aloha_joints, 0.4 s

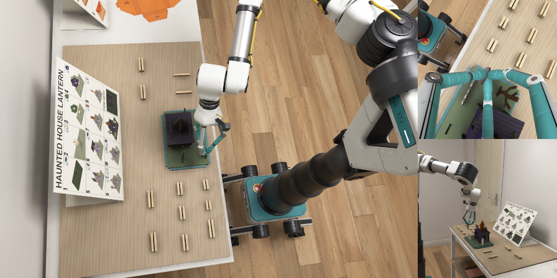R joints 82 60 -116 129 73 -43 70, 411 -115 136, 1 44 -90, 100 -1 1, 0, tips 0 -7 199, 4 3 199, -4 3 199. Torso joints 510. Base. Camera 573 191 1174, -16 -31 -94, -98 14 12
[1.427, 1.055, -2.023, 2.257, 1.276, -0.750, 1.227, 0.00, 0.000, -0.007, 0.199, 0.004, 0.003, 0.199, -0.004, 0.003, 0.199, 0.510, 0.000, 0.000, 0.000]

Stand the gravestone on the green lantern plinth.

[1.494, 1.268, -2.052, 2.179, 1.543, -0.783, 0.810, 0.05, 0.000, 0.006, 0.193, -0.012, -0.007, 0.191, 0.011, -0.007, 0.191, 0.509, 0.000, 0.000, 0.000]
